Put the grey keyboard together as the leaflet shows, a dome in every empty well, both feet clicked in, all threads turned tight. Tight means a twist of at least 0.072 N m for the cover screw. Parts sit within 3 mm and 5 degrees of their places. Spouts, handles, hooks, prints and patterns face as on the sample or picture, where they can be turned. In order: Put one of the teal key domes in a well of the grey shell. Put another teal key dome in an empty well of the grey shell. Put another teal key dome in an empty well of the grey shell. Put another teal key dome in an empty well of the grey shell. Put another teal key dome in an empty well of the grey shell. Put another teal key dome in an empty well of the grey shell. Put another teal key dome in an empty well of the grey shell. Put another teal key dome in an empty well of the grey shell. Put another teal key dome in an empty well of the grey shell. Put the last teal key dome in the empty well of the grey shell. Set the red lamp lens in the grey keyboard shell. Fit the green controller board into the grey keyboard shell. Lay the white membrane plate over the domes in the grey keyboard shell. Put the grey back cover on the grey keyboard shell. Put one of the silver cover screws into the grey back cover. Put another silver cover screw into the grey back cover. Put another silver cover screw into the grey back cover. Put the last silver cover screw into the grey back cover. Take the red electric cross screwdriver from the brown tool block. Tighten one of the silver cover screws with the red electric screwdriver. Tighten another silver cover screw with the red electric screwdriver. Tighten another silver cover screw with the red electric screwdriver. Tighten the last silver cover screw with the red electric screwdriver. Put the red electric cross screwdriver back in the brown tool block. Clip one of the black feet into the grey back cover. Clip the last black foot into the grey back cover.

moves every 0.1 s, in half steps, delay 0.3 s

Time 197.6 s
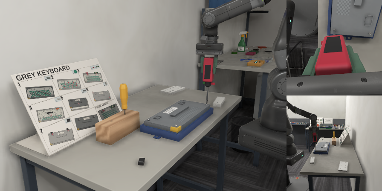C516 R573564544500600500409500541042e642459505

hold
hold
hold
hold
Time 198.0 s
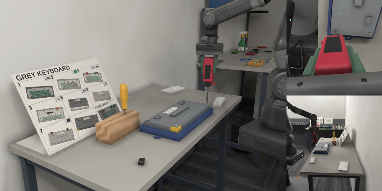C516 R573564544500600500409500541042e642459505

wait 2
R500510500500494500500
R500504500500488500500
R500500500
R500496502500496500500
R500488502
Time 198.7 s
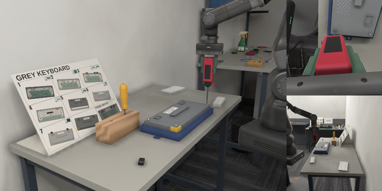C516 R573564545500600500408500540042e642459505

R500482500
hold
R502496500
hold
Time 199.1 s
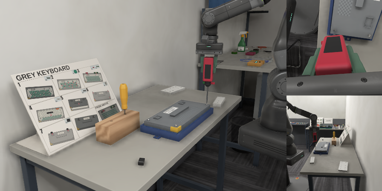C516 R573563545500600500407500536042e643459505

hold
R488488482
R476478462
R459478441
R449484425
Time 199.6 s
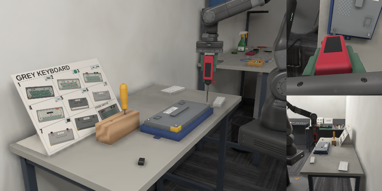C516 R573562545500600500407500536042e644459504

R443490415498500500500
R441494413
R441496415
R441498415
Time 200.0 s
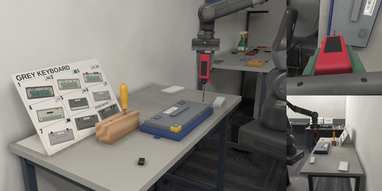C516 R565558533500600501407500536042e644459505

R443498415
R443500413
R441500413
R441502415
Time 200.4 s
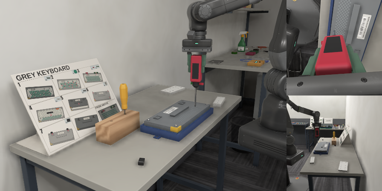C516 R553557515501600500407500536042e636459505

R443502417
R447506421
R457508437
R471510458
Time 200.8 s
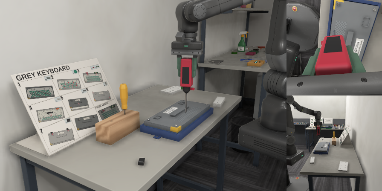C516 R540557496501600500407500536042e624460502

R486506480
hold
hold
hold
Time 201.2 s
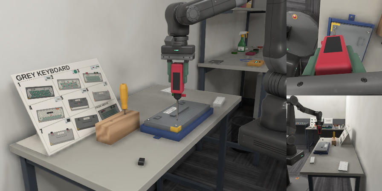C516 R531559482501600500407500536042e614462496

hold
R502498502
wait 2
R502504504
R502508504
R502510502
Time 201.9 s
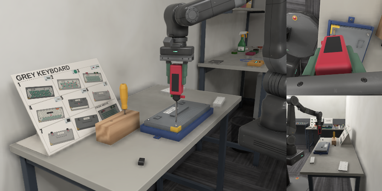C516 R530560482500600500407500536042e613462496

R502508502
R502510502
R502510502
R502510500
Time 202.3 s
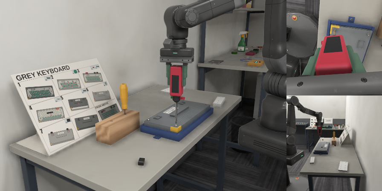C516 R530561482500600500407500536042e613462496

R502512502
hold
R500512502
hold
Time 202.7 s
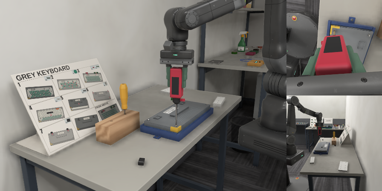C516 R530563482500600500407500536042e612463495

hold
R502514502
hold
hold
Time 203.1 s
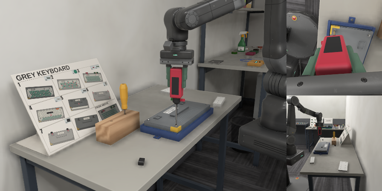C516 R530563482500600500407500536042e612463495

hold
hold
hold
hold
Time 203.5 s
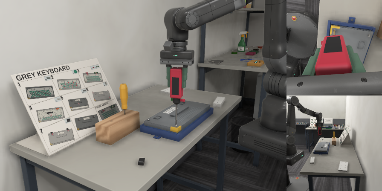C516 R530563482500600500407500536042e612463495

hold
hold
R500512502
hold
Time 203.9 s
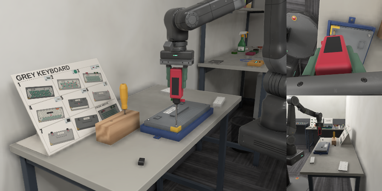C516 R530563482500600500407500536042e612463495

hold
R502512502
hold
hold
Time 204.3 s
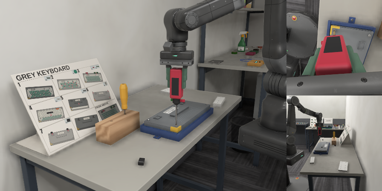C516 R530563482500600500407501536042e611463495

hold
hold
R502512502
hold
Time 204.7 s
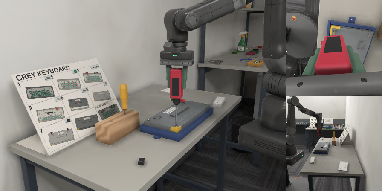C516 R530564482500600500407500536042e612463495

hold
hold
R500512502
hold
